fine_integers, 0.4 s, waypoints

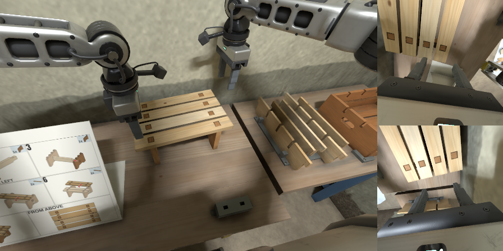R 541 -234 221, 0 0 -100, 100 8 0, 63. L 421 60 203, 0 0 -100, -100 -8 0, 63. Base. Head -12 50. Camera 115 -16 534, 63 -13 -77, -21 -98 0
54059,-23410,22130,-21271,-23092,50,6335,42080,5991,20254,-23114,21234,15,6335,0,0,0,-2109,8723

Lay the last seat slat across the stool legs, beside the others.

53683,-24758,22865,-21281,-23121,56,6335,42091,6000,20240,-23223,21133,-6,6335,61,-8,4,-2108,8713
